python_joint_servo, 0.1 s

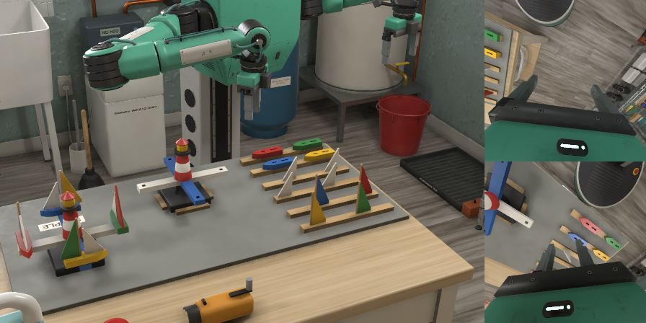R joints 97 62 -84 131 101 -97 39, 421 -258 1040, 0 0 -100, -51 86 0, 43. L joints 105 58 -86 120 -75 100 -116, 471 261 1095, 0 1 -100, 0 100 1, 110. Torso joints 614. Base. Camera 1748 -1350 1833, -68 55 -48, 62 78 1
right.servo_j([1.690, 1.086, -1.463, 2.287, 1.755, -1.692, 0.678])
right.gripper.move(0.043)
left.servo_j([1.837, 1.012, -1.510, 2.101, -1.304, 1.750, -2.025])
left.gripper.move(0.110)
torso.move(0.614)
base.move(0.000, 0.000, 0.000)

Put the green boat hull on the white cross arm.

right.servo_j([1.651, 0.962, -1.495, 2.295, 1.701, -1.644, 0.636])
left.servo_j([1.838, 1.012, -1.509, 2.101, -1.302, 1.751, -2.025])
